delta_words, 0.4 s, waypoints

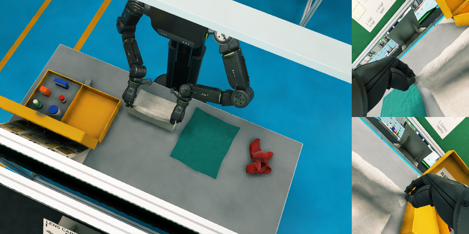R -141 1761 768, -8 98 -19, -38 -21 -90, 0, tips 14 39 102, 22 47 105, 4 44 103, -9 36 47, -18 35 42. L 93 1761 676, -8 98 -19, 39 20 90, 0, tips 15 -40 101, 19 -49 105, 6 -44 103, -8 -36 47, -18 -35 42. Base. Camera 1894, 6 93 37, 100 -6 0

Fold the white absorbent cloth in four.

R right 2 down 1 away 6 tipnear 1 ccw 1t502520489i495487494m500491495r500500500l501499501 L right 2 down 1 away 6 tipnear 1t501482490i499514495m498508496r500501501l501501501 B500500500
